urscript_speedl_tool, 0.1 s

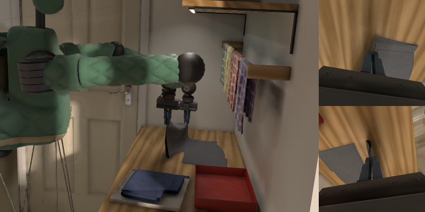R 64 528 1850, 0 100 0, -96 0 28, 5. L 191 612 2174, 0 100 0, 96 0 -28, 5. Base. Camera 1529, 1 23 97, 100 -5 0

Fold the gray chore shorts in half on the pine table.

speedl(in_tool([-0.003, -0.108, -0.040, 0.00, 0.00, 0.00]), a=5) # right
rq_move(240) # right
speedl(in_tool([0.000, 0.056, -0.019, 0.00, 0.00, 0.00]), a=5) # left
rq_move(255) # left
set_base([0.000, 0.000, 0.00])
